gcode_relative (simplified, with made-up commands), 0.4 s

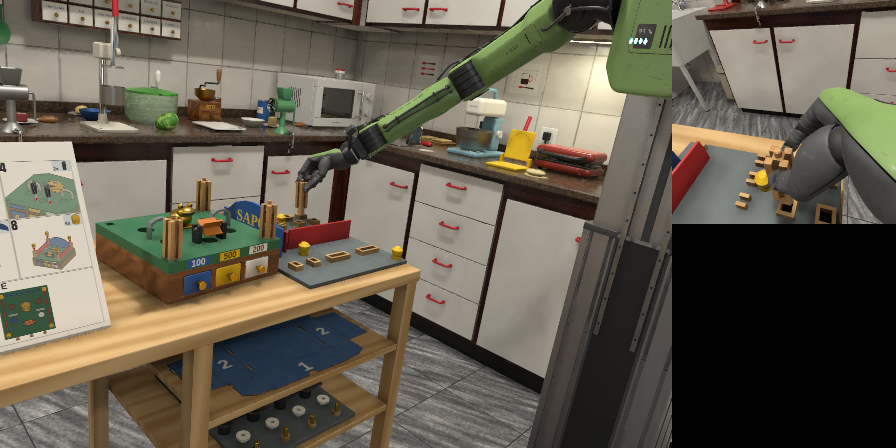R 327 -697 918, 63 10 -77, 14 -99 -2, 5, tips 16 34 124, 15 64 125, 7 44 65, -10 41 57. Base. Camera 1095 444 1225, -59 -76 -28, -80 58 12

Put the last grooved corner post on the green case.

G91 G1 X-14.7 Y-37.5 Z61.5 A4.7 B-1.2 C3.4 S0.0
M100 (middle) 0.1 1.1 -1.5
